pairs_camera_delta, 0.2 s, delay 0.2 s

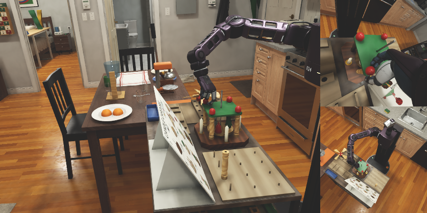R 208 -30 1159, -12 81 58, 65 51 -57, 35, tips 13 16 104, 20 63 105, 5 63 105, -8 35 53, -17 33 47. Base. Camera 617, -5 -91 -40

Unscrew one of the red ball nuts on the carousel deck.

position x=+0 y=+0 z=+0 rotation rx=+2.7 ry=+49.0 rz=+22.1 grip=-1 thumb thumb_x=+0 thumb_y=+0 thumb_z=+0 index index_x=+0 index_y=-1 index_z=+0 middle middle_x=+0 middle_y=-1 middle_z=+0 ring ring_x=+0 ring_y=+0 ring_z=+2 little little_x=+0 little_y=+0 little_z=+1 | base forward=+0 left=+0 turn_left=+0.0
